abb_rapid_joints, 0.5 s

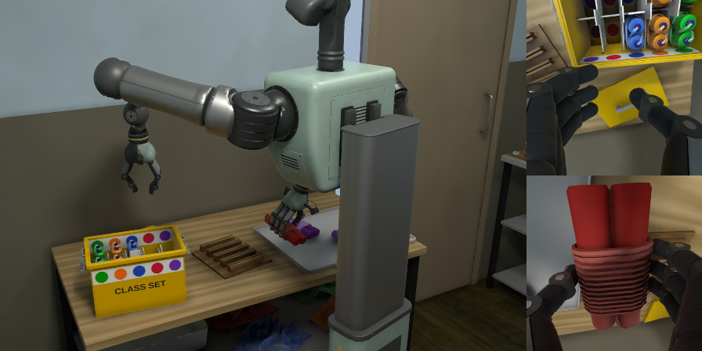R joints 40 59 -76 120 -49 -35 33, 395 -181 132, 23 25 -94, -11 97 23, 68, tips 0 -44 145, 23 43 147, 0 42 147, -23 41 147. L joints 107 34 -119 87 -71 15 20, 592 239 335, 1 -1 -100, 54 84 -1, 32, tips 0 25 144, 23 -25 147, 0 -25 146, -23 -25 146. Torso joints 930. Base. Camera -861 1020 963, 71 -62 -35, -66 -75 -1
T_ROB_R: MoveAbsJ [39.6,59.0,-76.5,120.2,-49.1,-35.4,33.5], vmax, fine, tool0;
T_ROB_R: g_MoveTo 68.5;
T_ROB_R: Set_thumb [0.0,-43.8,144.6];
T_ROB_R: Set_index [23.0,43.3,146.8];
T_ROB_R: Set_middle [0.0,42.4,146.6];
T_ROB_R: Set_ring [-23.0,41.4,146.6];
T_ROB_L: MoveAbsJ [107.4,34.2,-118.7,87.4,-70.9,15.3,19.6], vmax, fine, tool0;
T_ROB_L: g_MoveTo 32.3;
T_ROB_L: Set_thumb [0.0,25.4,144.4];
T_ROB_L: Set_index [23.0,-25.1,147.0];
T_ROB_L: Set_middle [0.0,-24.6,146.4];
T_ROB_L: Set_ring [-23.0,-24.5,146.4];
Set_torso [930.0];
Set_base [0.0,0.0,0.0];

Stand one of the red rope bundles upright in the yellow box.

T_ROB_R: MoveAbsJ [36.7,59.6,-77.4,123.2,-22.8,-34.6,7.8], vmax, fine, tool0;
T_ROB_R: g_MoveTo 53.5;
T_ROB_R: Set_thumb [0.0,-14.3,139.0];
T_ROB_R: Set_index [23.0,24.9,144.6];
T_ROB_R: Set_middle [0.0,22.8,144.4];
T_ROB_R: Set_ring [-23.0,20.3,143.6];
T_ROB_L: MoveAbsJ [114.2,24.7,-119.5,86.8,-71.5,23.0,19.5], vmax, fine, tool0;
T_ROB_L: g_MoveTo 32.8;
T_ROB_L: Set_thumb [0.0,25.8,144.5];
T_ROB_L: Set_index [23.0,-24.6,146.9];
T_ROB_L: Set_middle [0.0,-24.3,146.4];
T_ROB_L: Set_ring [-23.0,-24.4,146.5];
Set_base [0.0,-0.1,0.0];
